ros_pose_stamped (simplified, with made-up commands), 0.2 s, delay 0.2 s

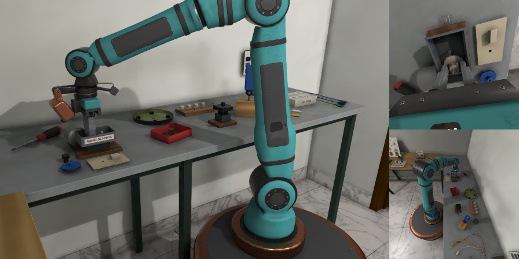R 398 502 65, 0 0 -100, -100 0 0, 30. Camera -589 780 435, 77 -54 -34, -56 -83 2
pose: {position: {x: 0.3975, y: 0.5023, z: 0.0650}, orientation: {x: 0.707, y: -0.707, z: 0.001, w: 0.000}}
gripper: {position: 0.0299}

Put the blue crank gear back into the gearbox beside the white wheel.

pose: {position: {x: 0.3952, y: 0.5044, z: 0.0986}, orientation: {x: 0.707, y: -0.707, z: 0.001, w: 0.000}}
